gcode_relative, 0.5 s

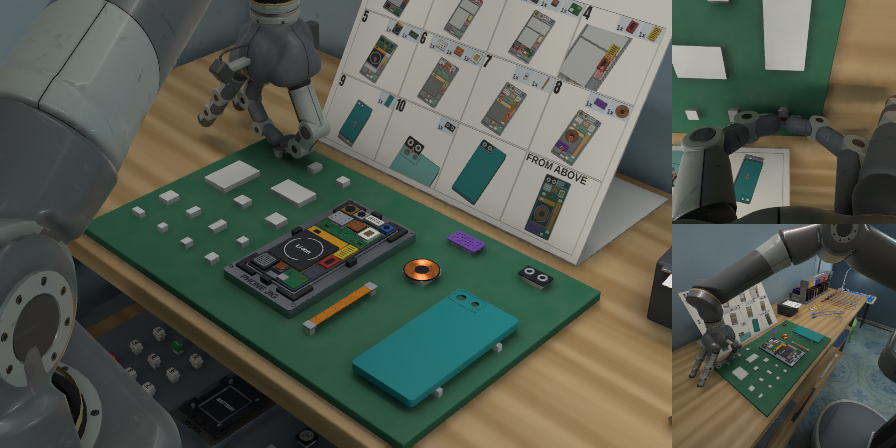R 619 441 24, 0 0 -100, -7 100 0, 5, tips 0 -16 158, 30 120 162, 0 12 160, -30 121 161. Base. Camera -72 -533 692, 52 65 -55, 77 -63 -2

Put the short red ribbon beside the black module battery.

G91 G1 X-11.9 Y-27.0 Z25.0 A0.0 B0.0 C0.0 S0.8
M100 (index) 0.0 1.3 -2.1
M100 (ring) 0.0 -2.8 1.3
